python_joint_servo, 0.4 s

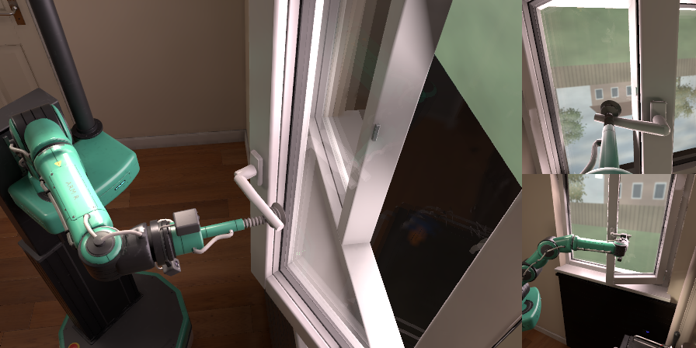R joints 18 36 -4 64 -88 -72 83, 725 64 1582, 59 81 -1, -81 59 0, 40. Torso joints 901. Camera 970 -308 2180, -40 53 -75, 79 62 1
arm.servo_j([0.306, 0.625, -0.062, 1.120, -1.536, -1.248, 1.450])
arm.gripper.move(0.040)
torso.move(0.901)

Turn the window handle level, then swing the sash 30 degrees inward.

arm.servo_j([0.316, 0.608, -0.067, 1.123, -1.539, -1.244, 1.456])
